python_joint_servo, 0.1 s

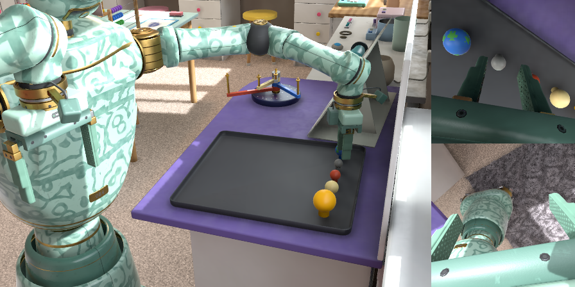R joints 142 59 -97 114 -108 128 -168, 451 -238 295, 0 0 -100, 0 -100 0, 110. L joints 108 55 -99 72 124 -101 85, 614 450 63, 0 -1 -100, 60 -80 1, 39. Torso joints 206. Base. Camera 1030 -596 671, -55 69 -47, 80 60 -5
right.servo_j([2.472, 1.022, -1.697, 1.991, -1.884, 2.242, -2.935])
right.gripper.move(0.110)
left.servo_j([1.889, 0.955, -1.732, 1.259, 2.168, -1.768, 1.487])
left.gripper.move(0.039)
torso.move(0.206)
base.move(0.000, 0.000, 0.000)

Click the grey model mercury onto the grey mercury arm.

right.servo_j([2.472, 1.021, -1.696, 1.991, -1.883, 2.242, -2.934])
left.servo_j([1.870, 0.976, -1.733, 1.295, 2.142, -1.738, 1.488])
left.gripper.move(0.033)
